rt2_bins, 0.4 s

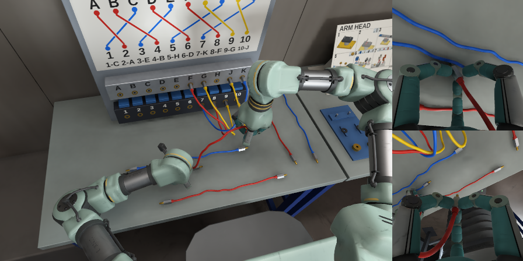R 437 -99 1069, 0 0 -100, -87 -49 0, 9, tips 0 -15 131, 10 4 131, -11 4 131. L 454 114 871, 34 -8 -94, 74 -60 32, 21, tips 0 18 132, 16 -9 133, -16 -10 133. Base. Camera 74 168 1698, 55 -16 -82, -23 -97 3

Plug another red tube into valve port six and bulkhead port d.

0 128 128 128 128 128 128 255 128 128 128 128 128 128 128 128 128 128 128 128 128 128 128 255 128 127 126 123 131 124 133 131 124 128 128 128
